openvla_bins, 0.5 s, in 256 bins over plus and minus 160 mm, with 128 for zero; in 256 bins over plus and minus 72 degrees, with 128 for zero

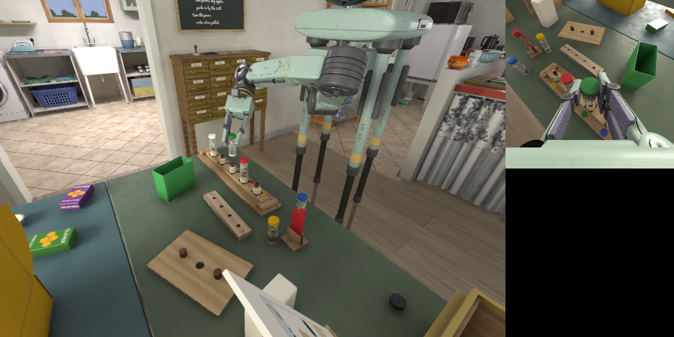R -66 -92 751, -19 93 -30, -97 -14 20, 24. Camera 472, 1 -85 -53

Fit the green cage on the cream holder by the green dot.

127 139 139 128 128 128 40
